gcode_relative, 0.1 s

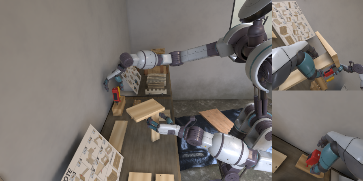R 894 -178 1060, 0 1 -100, 100 -1 0, 94, tips 21 2 153, 30 113 154, 6 119 154. L 578 133 1034, 56 -82 8, -82 -57 -3, 48, tips 22 -24 153, 30 -92 154, 7 -92 155. Base. Camera 531 980 1704, 15 -86 -49, -99 -12 -9

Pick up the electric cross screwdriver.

T1 G91 G1 X0.0 Y-0.4 Z-14.3 A0.0 B0.0 C0.0 S83.0
T1 M100 (thumb) -0.5 3.3 -0.1
T1 M100 (index) 0.0 -3.2 -0.1
T1 M100 (middle) 0.0 -3.4 0.0
T2 G91 G1 X0.0 Y0.0 Z0.0 A0.0 B0.0 C0.0 S33.5
